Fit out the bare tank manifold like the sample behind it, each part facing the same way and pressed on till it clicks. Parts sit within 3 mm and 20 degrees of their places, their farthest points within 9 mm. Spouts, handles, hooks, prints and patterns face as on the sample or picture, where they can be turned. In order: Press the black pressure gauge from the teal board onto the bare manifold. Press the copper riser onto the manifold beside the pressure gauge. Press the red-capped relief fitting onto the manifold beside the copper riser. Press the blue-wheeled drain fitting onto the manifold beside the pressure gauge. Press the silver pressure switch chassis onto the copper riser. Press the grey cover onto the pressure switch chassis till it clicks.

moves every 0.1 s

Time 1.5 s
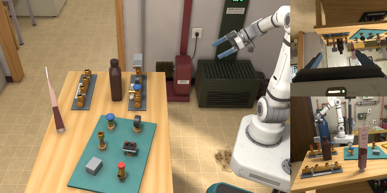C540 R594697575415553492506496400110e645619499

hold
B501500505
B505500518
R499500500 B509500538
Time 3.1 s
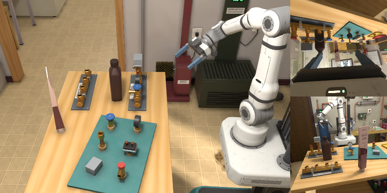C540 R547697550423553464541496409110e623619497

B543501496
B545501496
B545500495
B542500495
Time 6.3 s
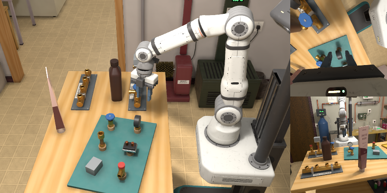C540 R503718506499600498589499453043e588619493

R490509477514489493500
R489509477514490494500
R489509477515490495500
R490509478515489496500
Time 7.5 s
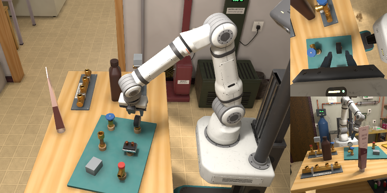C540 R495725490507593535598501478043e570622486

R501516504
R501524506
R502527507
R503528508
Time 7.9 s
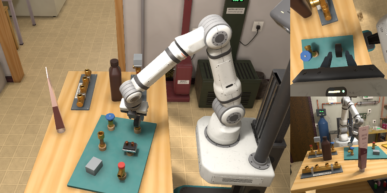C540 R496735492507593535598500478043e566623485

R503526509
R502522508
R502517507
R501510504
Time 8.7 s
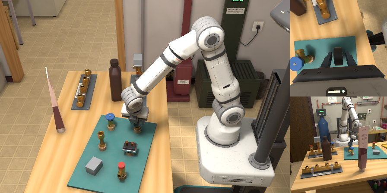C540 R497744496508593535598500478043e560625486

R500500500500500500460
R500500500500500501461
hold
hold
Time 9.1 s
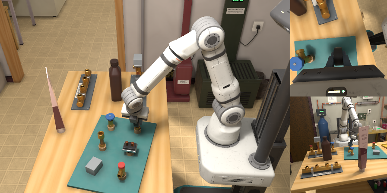C540 R497744496507593535598501478022e560625486

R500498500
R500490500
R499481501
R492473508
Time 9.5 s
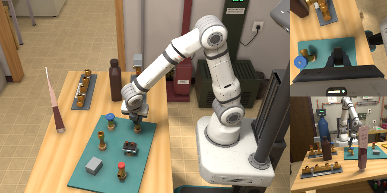C540 R497740496507593535598501478023e563624486

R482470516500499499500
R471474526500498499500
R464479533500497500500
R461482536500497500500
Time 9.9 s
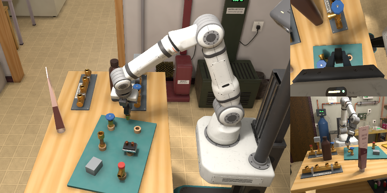C540 R486729506507593535598500481022e561625490

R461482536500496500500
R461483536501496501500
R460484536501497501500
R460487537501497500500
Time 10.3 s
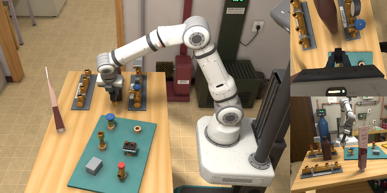C540 R469722521505593535599500486022e551629495

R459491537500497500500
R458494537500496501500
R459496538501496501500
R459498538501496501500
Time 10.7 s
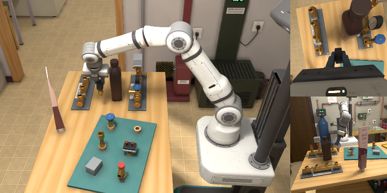C540 R452719538503593536600500491022e538638501

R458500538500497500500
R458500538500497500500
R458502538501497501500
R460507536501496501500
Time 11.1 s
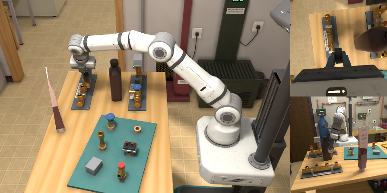C540 R432720556502593536600500496022e523653510

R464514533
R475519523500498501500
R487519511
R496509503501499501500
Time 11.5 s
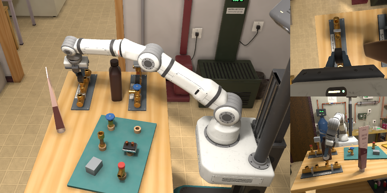C540 R423727564500593536600500498022e512669516

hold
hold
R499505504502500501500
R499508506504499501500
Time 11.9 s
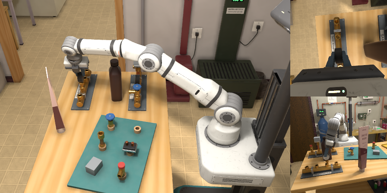C540 R423727564500593536600501499022e512670516

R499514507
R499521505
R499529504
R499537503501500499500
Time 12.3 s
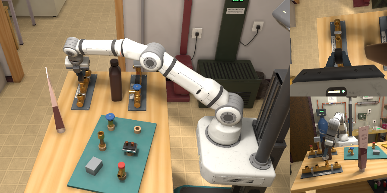C540 R423727566497592539600503500022e513669516

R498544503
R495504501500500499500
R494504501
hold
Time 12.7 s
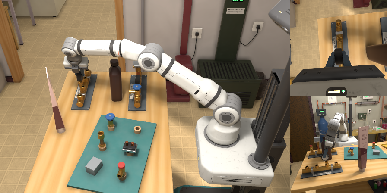C540 R422727567498592540600503500022e513669516

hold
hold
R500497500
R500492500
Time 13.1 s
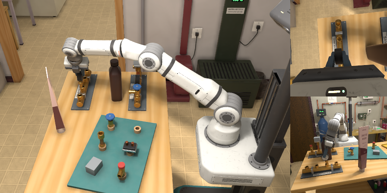C540 R422727567497592540600503500022e513669516

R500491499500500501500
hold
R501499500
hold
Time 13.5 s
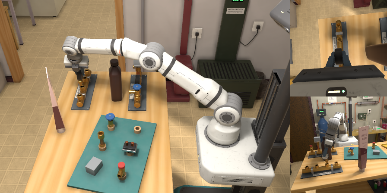C540 R422725566497592540600504500022e513668516

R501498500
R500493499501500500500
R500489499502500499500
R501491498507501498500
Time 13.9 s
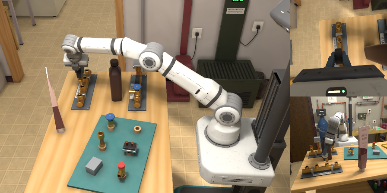C540 R422723566497591541600503500022e513668516

R502497497511501498500
R502505496509501499500
R502509498505500499500
R501508500
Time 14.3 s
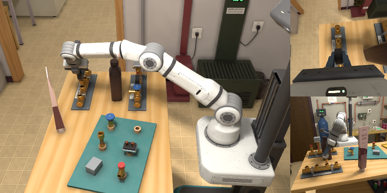C540 R423725565500586552600501499022e513666512

R500503500
hold
hold
R501505501
R500510500
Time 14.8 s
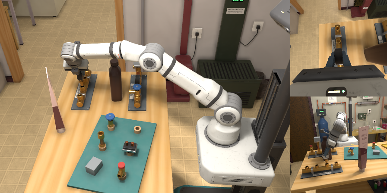C540 R423726565500586552600501499022e513666512

R500513500
R500515500
R501517501
R501518502
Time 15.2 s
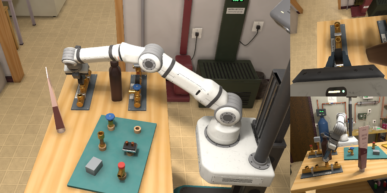C540 R423731565500586552600501499022e512667512

R500521503
R500526503
R500527504
R500526504
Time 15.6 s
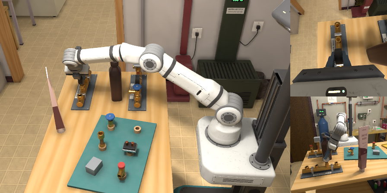C540 R423732565499585553600502499022e512668512

hold
hold
R500518503
R500511502
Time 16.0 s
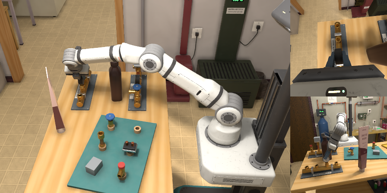C540 R423732565499585553600501499022e512668512

R500505501
R500500500
hold
R500499500
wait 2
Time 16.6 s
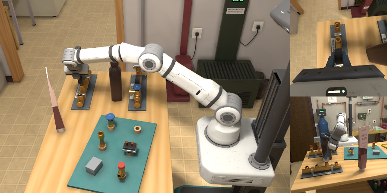C540 R423732565500585552600501499022e513667512

R500499500499500500515
hold
hold
hold
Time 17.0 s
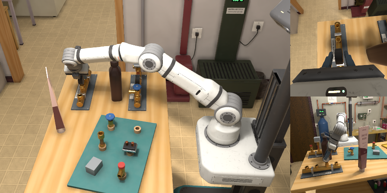C540 R423731565500585552600501499037e513667512

R501496497
R501488493
R501479487
R501472482
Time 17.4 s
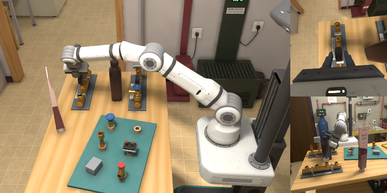C540 R423727562500586552600501499037e513665511

R504470475500496500511
R511473466500489500500
R517480460500484500500
R520488456499482500500
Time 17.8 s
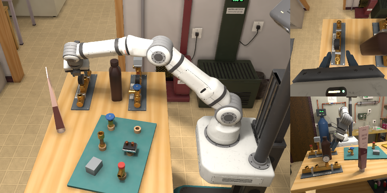C540 R427716549492585551599501513048e522652503

R520496455499482499500
R521499454499482499500
R521500453499481499500
R522500453499481500500
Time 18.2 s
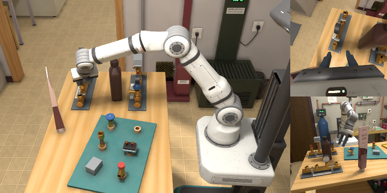C540 R434715532481586548593501536048e537638495

R521501454499482500500
R521503454499482499500
R521505454499481499500
R521508454499481499500
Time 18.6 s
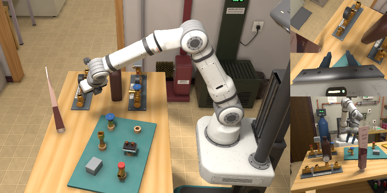C540 R444716509468586539577500563048e550630490

R521510454499481499500
R520513454499482499500
R520514455499482500500
R521515455500481500500
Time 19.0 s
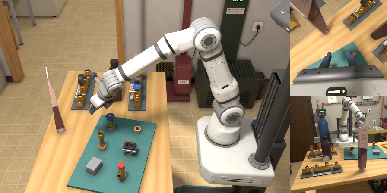C540 R453721489459587528557501582048e559626486

R521515455500481499500
R520515455499482499500
R517513462499485499500
R514510472499488499500
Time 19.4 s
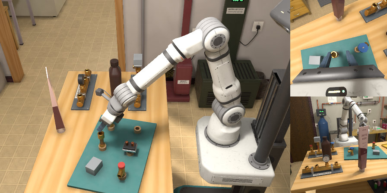C540 R461727471454587517534500594048e563624482

R508506484499493500500
R503502494500497500500
R500500499
R500500500
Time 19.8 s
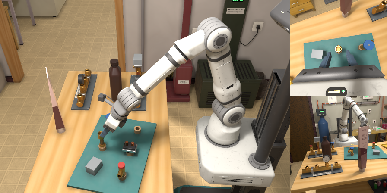C540 R463729467453587514528500596048e564624482

hold
R498503500
R495508501
R491514503
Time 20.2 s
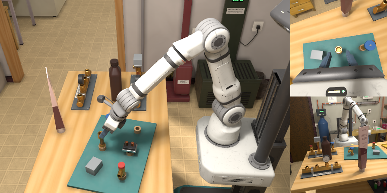C540 R462730467453587514528500596048e563625481

R489519504
R489520503
R490517502
R493511501
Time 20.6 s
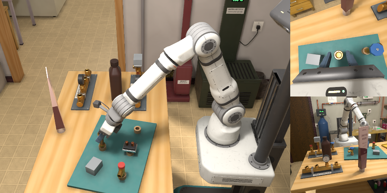C540 R457739468453587514528500596048e555628480

R497505501
hold
hold
R501500500500500500460
R501500500500500500460
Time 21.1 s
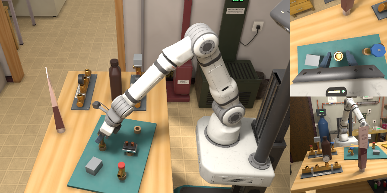C540 R457739468453587514528500596047e554628480

R500499500500500500460
R500499500500500500462
R500500500
hold
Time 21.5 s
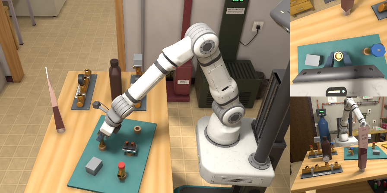C540 R457739468453587514528500596027e554628480

R500495500
R500487500
R501476504
R503466510500501500500
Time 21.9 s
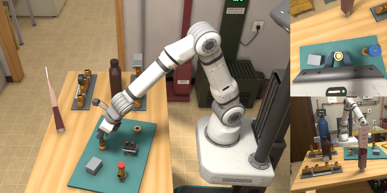C540 R457736468453587514528500596027e557627481

R505462520500503500500
R506461531500505500500
R505464539500506500500
R503468544500507500500
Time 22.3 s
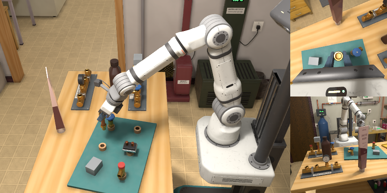C540 R459718481454587516534500594027e567623486

R499475547500507500500
R493483550500506500500
R488490552501506500500
R485496552501506500500
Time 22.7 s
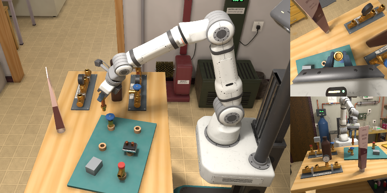C540 R457710502456587520543501590027e569622491

R484499551500506500500
R484500552500506501500
R484500552501506501500
R484500551501506500500
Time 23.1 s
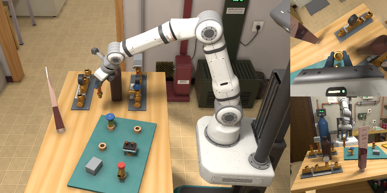C540 R451710521457587523549501587027e561625497

R484499551500507500500
R484499552500507500500
R484499552501506500500
R484500552501506500500
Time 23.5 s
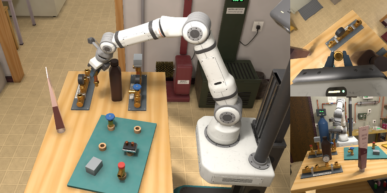C540 R444710546461588528558500581027e552630505

R483501551500506501500
R481503550500506501500
R478507547501506500500
R473513543501506500500
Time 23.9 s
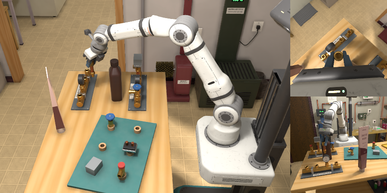C540 R436712568463587531565500576027e541638514

R470519539501506501500
R469523535500506501500
R474523525500505500500
R485521514
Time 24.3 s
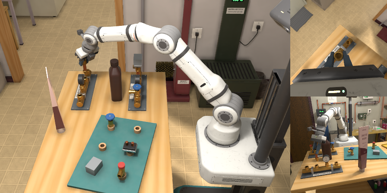C540 R423721583466588534571500570027e527653523

R494514505
R499505501
hold
hold
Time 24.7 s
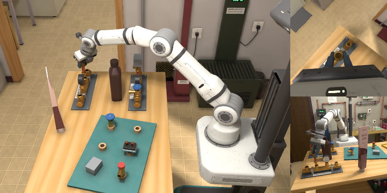C540 R422725584466587535572500570027e525656524

hold
hold
hold
R501499500
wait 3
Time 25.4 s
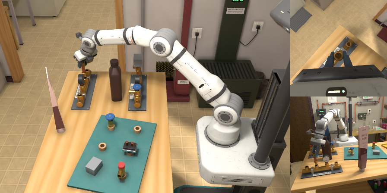C540 R422725584466587535572500570027e525656524

R500504500
R501509500
R501513500
R501515500
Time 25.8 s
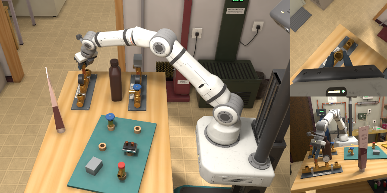C540 R422727584466587535572500570027e525657525

R500518501
R499518501
R499521502
R499526502
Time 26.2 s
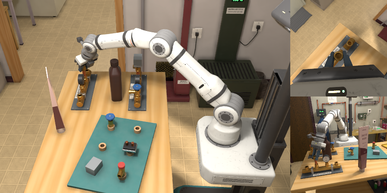C540 R422731584465587535572500570027e524658525

R499527502499501499500
hold
hold
R499519501
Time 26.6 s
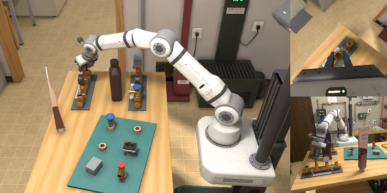C540 R422731584464586536572501570027e524658525

R500511500
R500505500
R501500499
R501499499498500498500
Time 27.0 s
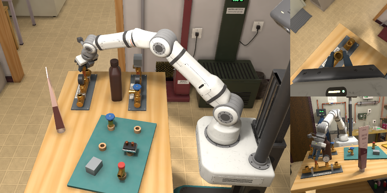C540 R422731584465586536572501569027e524657525

hold
hold
R501499499499500499515
hold
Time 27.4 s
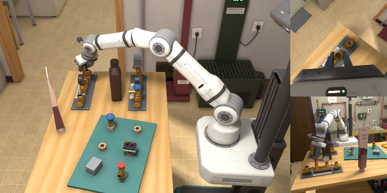C540 R422731584465587535572500570029e524657525

hold
R500500500
R500499500
R503492497
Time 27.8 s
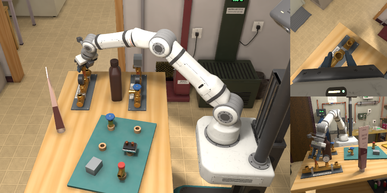C540 R422731584466587535572500569042e524657525

R507484493500500500506
R512476485500499500500
R515474478500497500500
R518480466500494500500
